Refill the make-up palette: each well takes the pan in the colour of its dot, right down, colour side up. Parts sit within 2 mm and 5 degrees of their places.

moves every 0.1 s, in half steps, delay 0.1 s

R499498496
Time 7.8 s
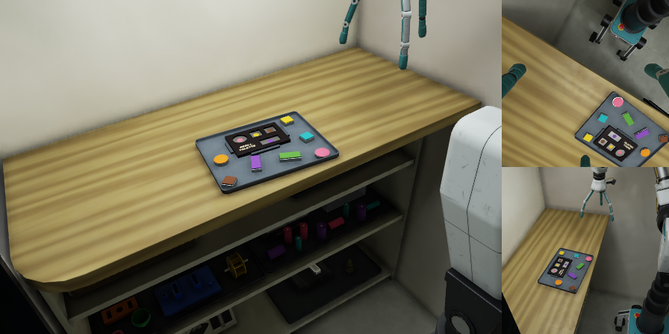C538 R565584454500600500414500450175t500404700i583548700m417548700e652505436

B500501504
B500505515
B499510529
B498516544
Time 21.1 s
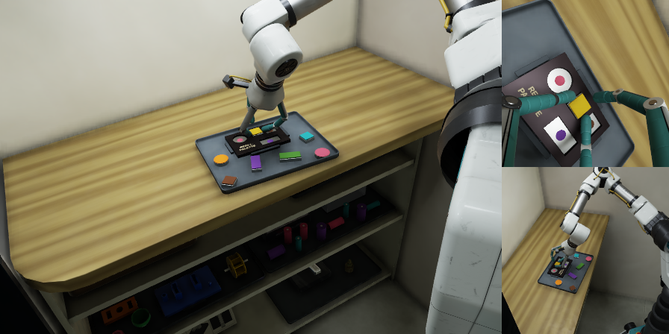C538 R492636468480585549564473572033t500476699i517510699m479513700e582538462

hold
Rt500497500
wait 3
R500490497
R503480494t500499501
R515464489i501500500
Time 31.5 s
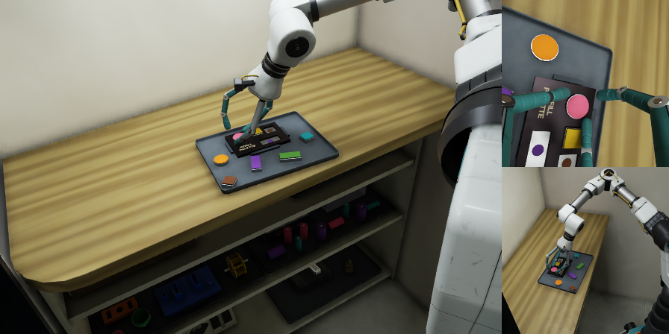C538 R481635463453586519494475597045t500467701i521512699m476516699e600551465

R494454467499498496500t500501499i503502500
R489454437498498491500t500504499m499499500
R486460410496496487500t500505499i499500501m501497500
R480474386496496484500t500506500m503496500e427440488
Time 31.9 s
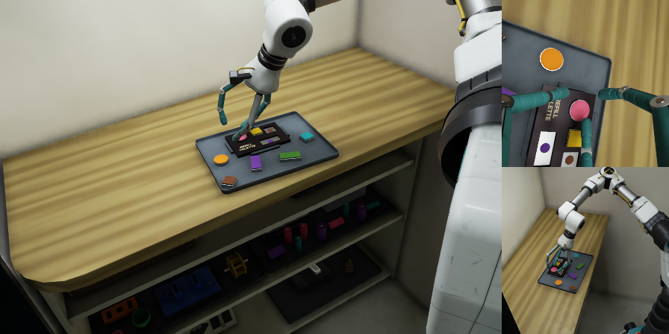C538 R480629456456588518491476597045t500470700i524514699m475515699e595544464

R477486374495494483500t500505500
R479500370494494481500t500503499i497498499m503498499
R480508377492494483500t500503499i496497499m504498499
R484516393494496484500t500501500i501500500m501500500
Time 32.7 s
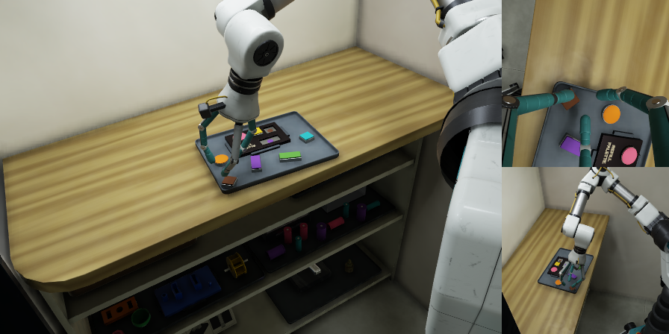C538 R475632424470595512484483597036t500476699i521512700m479512700e568529456

R502504490
hold
hold
hold
R501502499
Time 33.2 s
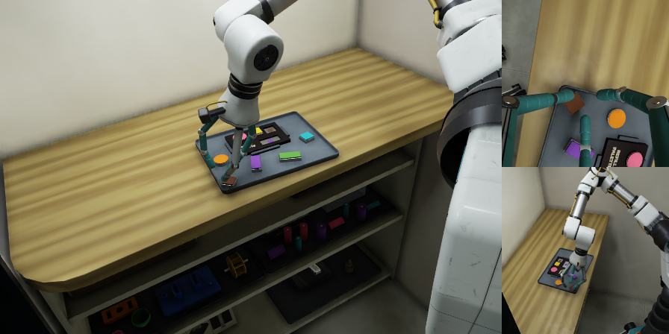C538 R475633423470595511484484597036t500476699i521512700m479512700e568529456

R500506500
R500510500
R499512499
R500518497
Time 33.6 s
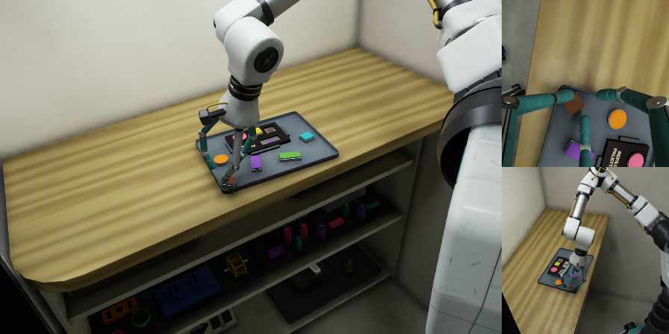C538 R475634423470595511484484597036t500476699i521512700m479512700e567530457

R502522496
R502522496e497518508
R500516497
hold
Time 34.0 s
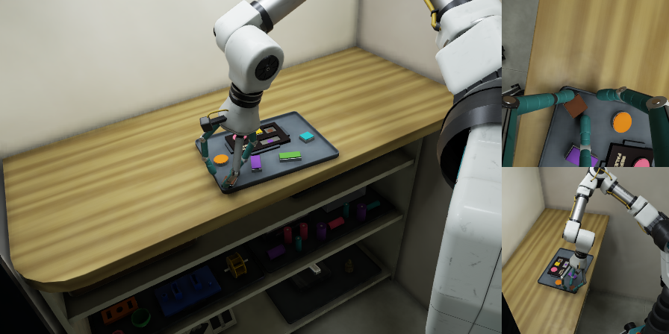C538 R475638423470595511484484597036t500476699i521512700m479512700e565531457

hold
hold
Rt500505500i495497500m505497500
hold
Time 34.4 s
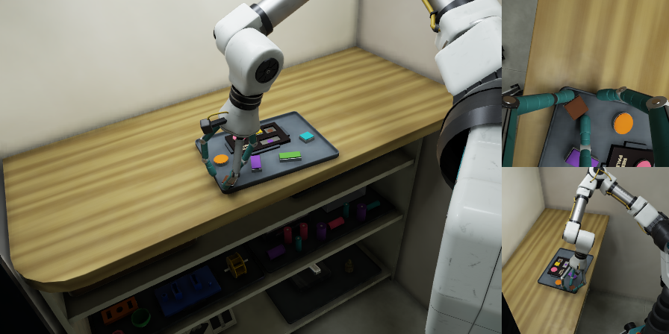C538 R475638423469595511484484597034t500477699i520511700m480511700e565532457

Rt500505500i495497500
Rt500501499i498499499m502498499
Rt500503499i497499499m504497498
Ri498499499m504496498
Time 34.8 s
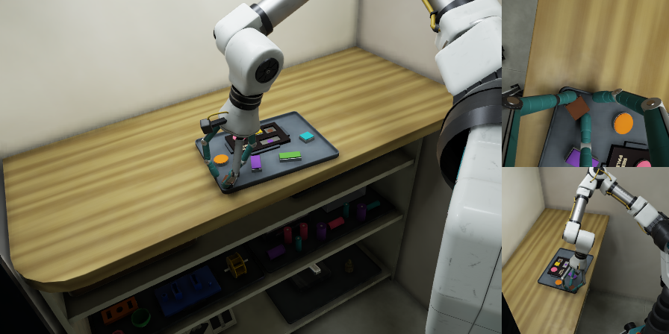C538 R475638423470595511484484597027t500479699i515509699m482511700e565532457

Ri498499499
hold
hold
R503490497
R503480497
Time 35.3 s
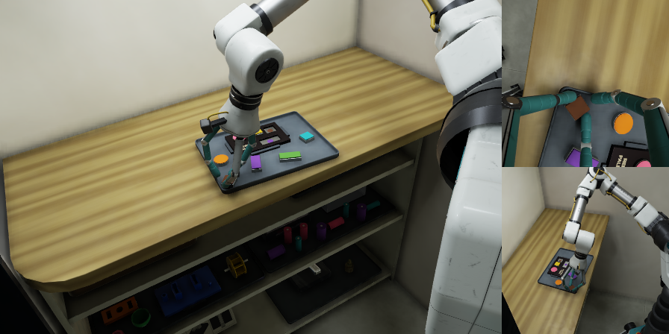C538 R475638423470595511484484597025t500479699i513508698m483511699e565532457

R505462506500496500500
R511450517501492501500
R523446544500482503500
R538452565500472506500
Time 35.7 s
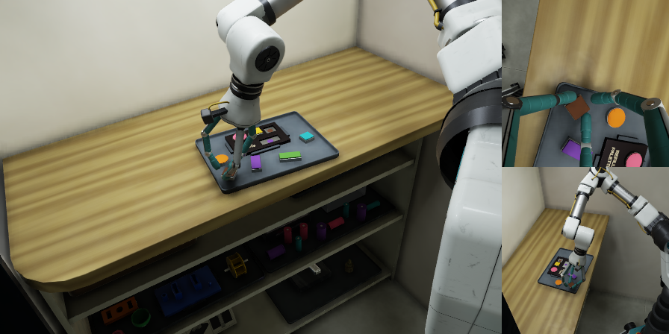C538 R476632426469594510480483597025t500479699i513508698m483511699e572532458

R548464586498464507500
R554476597500460508500m502495499
R555486599501458507500
R553492600501458507500
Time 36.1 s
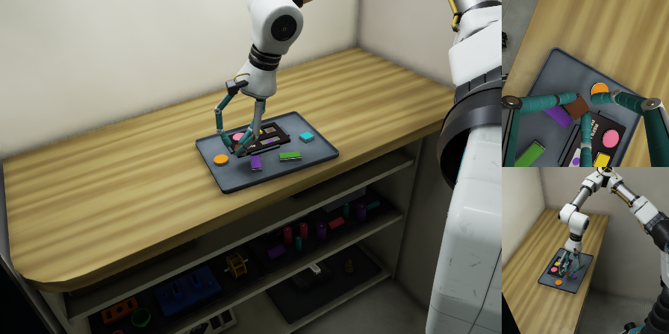C538 R484627441463593502461483591025t500479699i513508698m482510699e595544464

R555498599501456507500
R553502600501456507500
R552508599501458507500
R551512594501460507500
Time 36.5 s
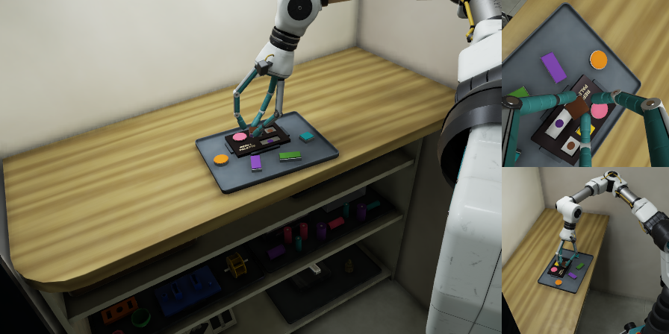C538 R493627457460591492441481579025t500479699i513508698m482510699e610559464

R544516581501466507500
R537518567503472506500
R526520544501480504500
R516518526501488501500
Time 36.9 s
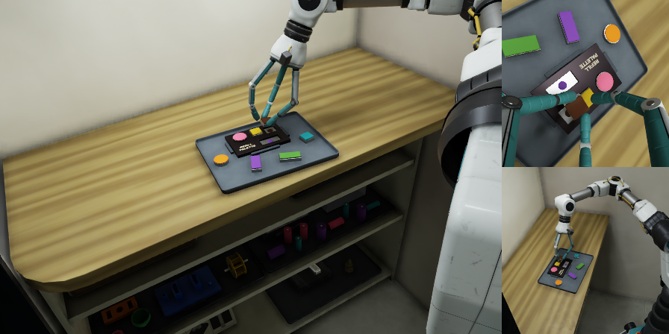C538 R499630469459590485429479567025t500479699i513508698m482510699e617567463

hold
R503504503
hold
hold
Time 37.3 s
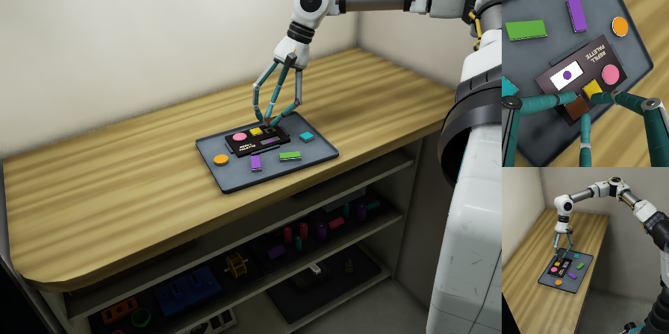C538 R500632470459590484428478566025t500479699i513508698m482510699e617568463

hold
R500504497500496500500
R497510497500494500500
R499514499500494500500
R497514497
R500512497
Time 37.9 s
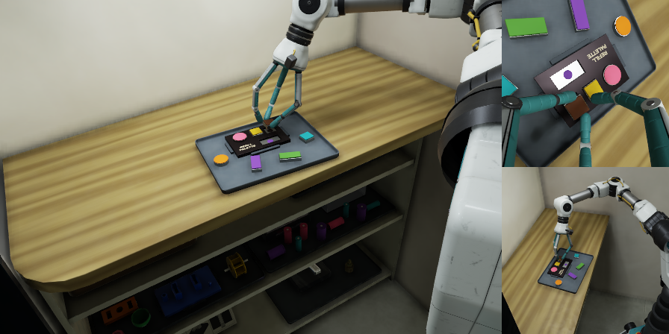C538 R499634471459590483426478564025t500479699i513508698m482510699e616567463

R500510497501498501500
R501506499
R503504497
R504502499
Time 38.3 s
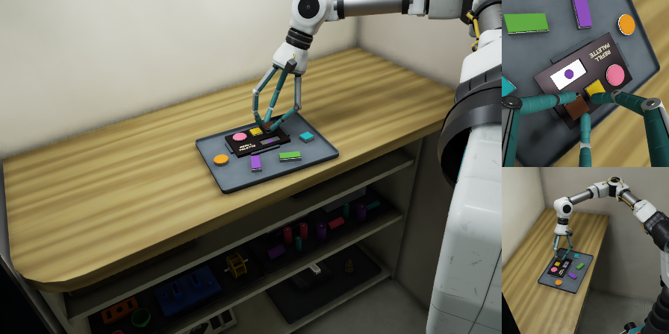C538 R499636471459590483425478563025t500479699i513508698m482510699e616568463

R503502497
hold
hold
hold
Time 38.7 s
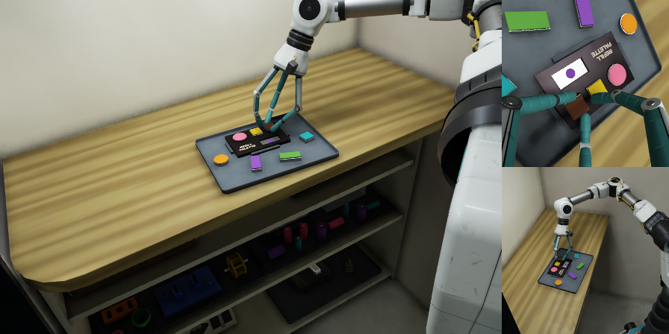C538 R500637471459590483425478563025t500479699i513508698m482510699e617568463

Rm502498499
Rt500501500m501499500
Rt500499500m499500500
Rt500498500i501501500
Rt500497500i502501500m498500500
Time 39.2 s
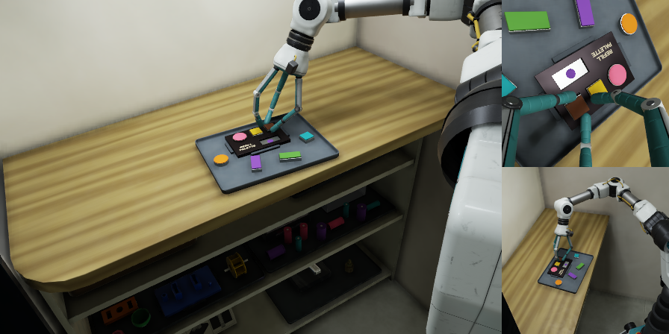C538 R500637471459590483425478563026t500478699i513508698m482511700e617568463

Rt500497500i503502500m497501500
Rt500496500i503502500
Rt500496500m497502500
hold
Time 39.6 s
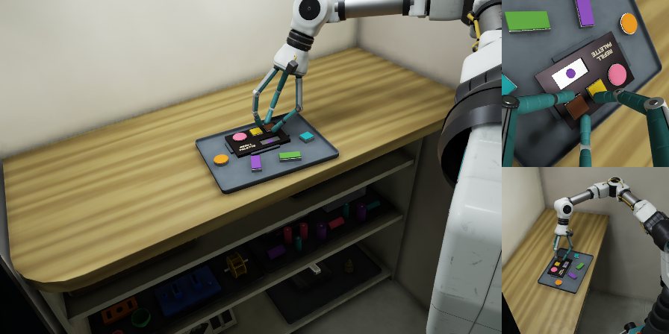C538 R500637471459590483425478563034t500475699i517510698m479513699e617568463

R500500497t500497501m497501500
Rt500497501
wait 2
R502492496
R502484496
R499468487500502500500m500500501
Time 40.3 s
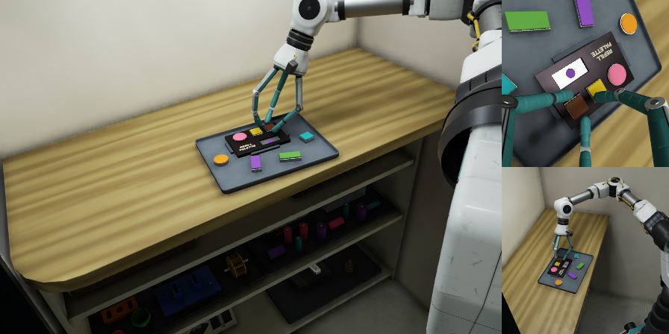C538 R500636471459590483425478563036t500473700i517510698m477513699e616568463

R494454476500506500500t500501500i503501500m501500500
R487450447500514503500t500502500i504502501
R478456420500520503500t500499500i507504501m498501500
R472470395500526503500t500493500i510506501m493504500e501496501
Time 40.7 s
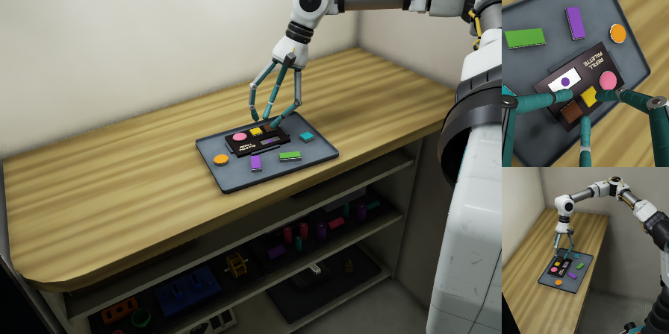C538 R498629465457589485429477567039t500473700i521512699m477513699e617567463

R467482384498530504500t500488500i512507501m489506500e487492504
R467496381498530504500i509505500e483484505
R470504387498530504500
R475510401498526504500
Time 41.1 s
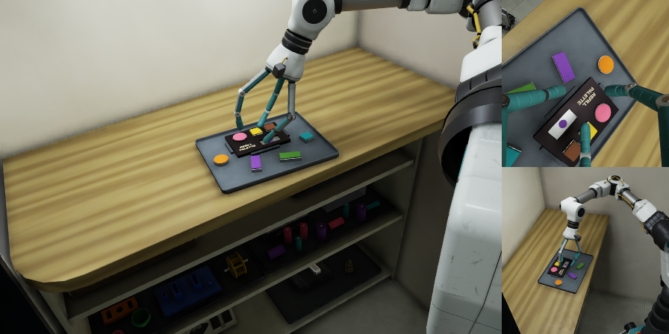C538 R492628447454589493442476578064t500462700i533519699m467519699e613563464

R478516420498520504500
R486518446498514504500
R492516467499508501500
R498510483
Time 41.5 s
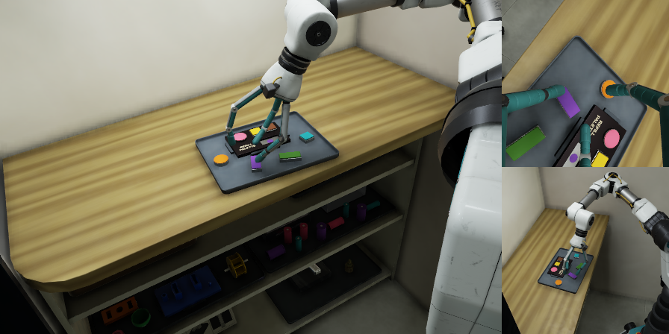C538 R489631437452588497450476583064t500461700i533519699m467519699e608558465

hold
hold
hold
R500502497
R500506497501500501500
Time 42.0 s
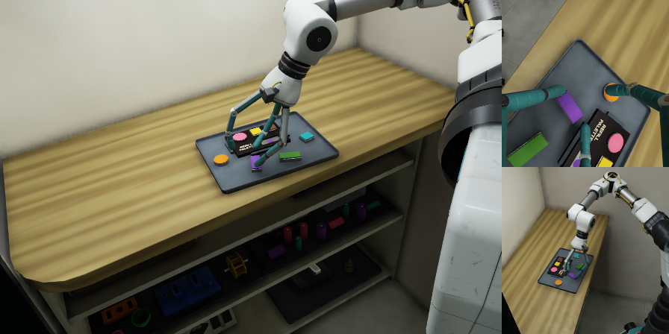C538 R489632436452588497451476584064t500461700i533519699m466519699e608557465

R500510497
R502512496
R502518496
R500522494
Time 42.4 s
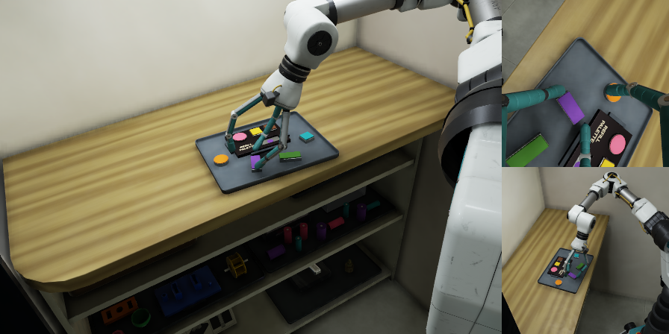C538 R489634436452587497451475584064t500461700i533519699m466519699e608558465

R499520496
R500516497
hold
hold
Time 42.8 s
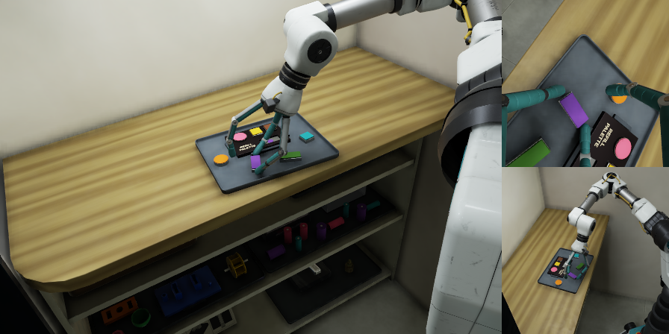C538 R489637436452587497451475584064t500461700i533519699m466519699e607558465

hold
Rt500503500i498499500m502499500
Rt500509500i493496500m507496500
Rt500503500i497498500m503499500
Rt500502499i497498499m504498499
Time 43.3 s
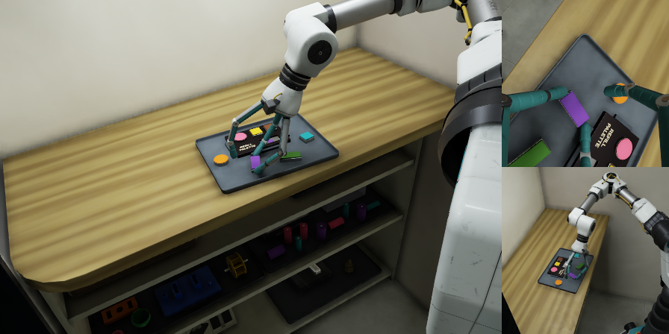C538 R489637436452587497451475584055t500466700i529517699m470518700e607558465

Rt500503499i497498499m505496499
Rt500505499
Rm503496500
Rt500503500
hold
Rm503495499
hold
R500494497
R500486497
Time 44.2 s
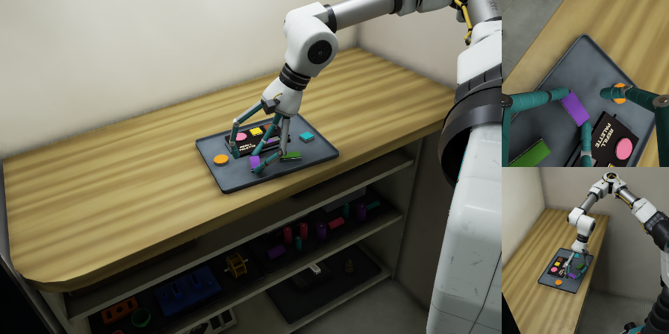C538 R489637436452587497451475584052t500467700i526515698m471518700e607558465

R501470499500504500500
R504456502500510503500
R507448507500520503500
R509452516501532504500
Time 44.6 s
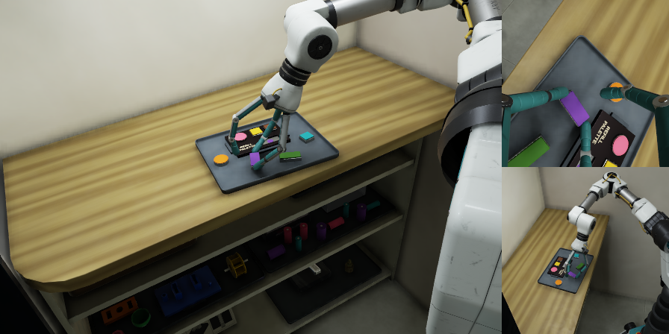C538 R489633437451587499454475585052t500467700i526515698m471517700e609558465

R510462520503540503500
R513474523504546504500
R514480525504548504500e506498497
R514486525504550504500e500498500
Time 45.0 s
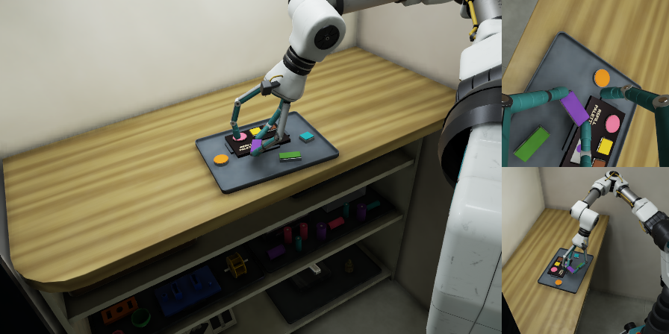C538 R490627440450586509471474592052t500467700i526515698m471517700e610556464

R513490526504550504500e493492501
R513492526504550504500e490484501
R513494526504550504500
R514496525504548504500
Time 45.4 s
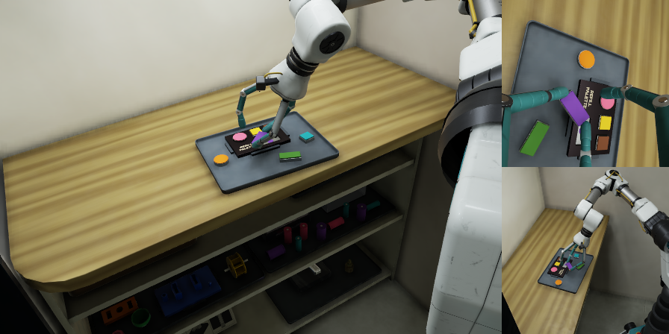C538 R493626447453584526501471596052t500467700i526515698m471517700e607553464

R513498523504548504500
R512500525504550504500
R512502525504550504500
R513504526503550506500
